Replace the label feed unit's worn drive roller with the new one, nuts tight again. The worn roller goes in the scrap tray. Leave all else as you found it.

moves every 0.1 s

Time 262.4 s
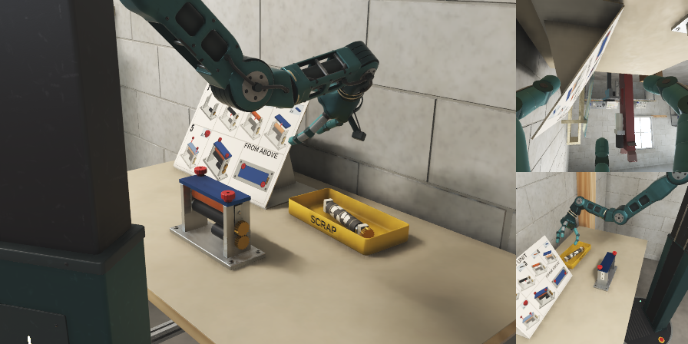C519 R524581568436557551424460449114t500434653i556532653m444532653e492547495

R501476458t500482500i516509500m484509500
R500480464t500489500i512507499m488507499
R500484473t500493500
R500491486m498501500
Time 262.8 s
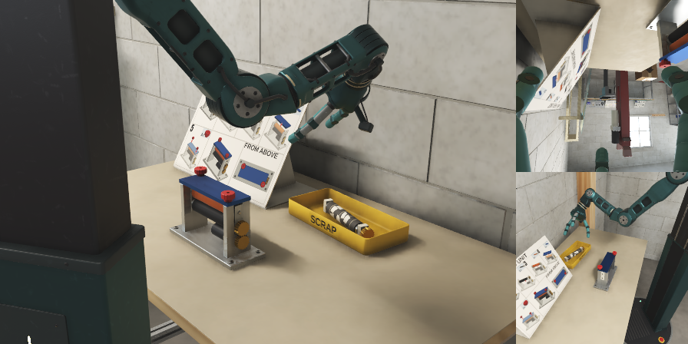C519 R524572552436557551424459449148t500417653i572542652m428542652e490550487

R500497496
hold
hold
hold
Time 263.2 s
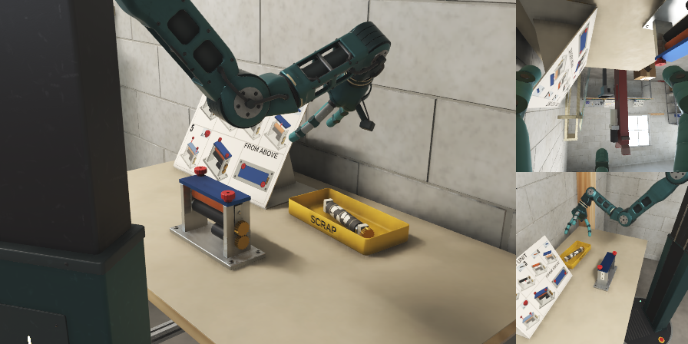C519 R524572551435556551425459449148t500415653i573542652m427542653e491550487

hold
hold
hold
hold
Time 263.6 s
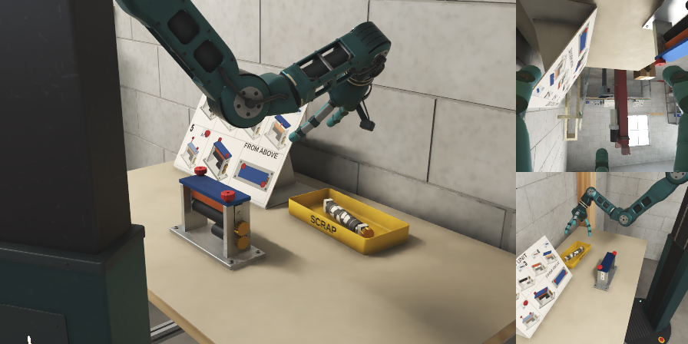C519 R524572551435556551425459449148t500415653i573542652m427542653e491550487

hold
hold
hold
hold
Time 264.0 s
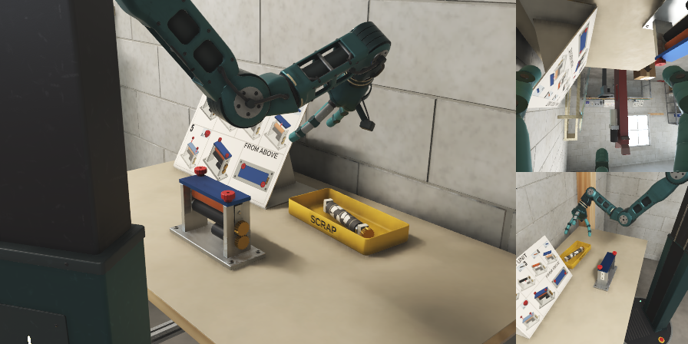C519 R524572551435556551425459449148t500415653i573542652m427542653e491550487

done
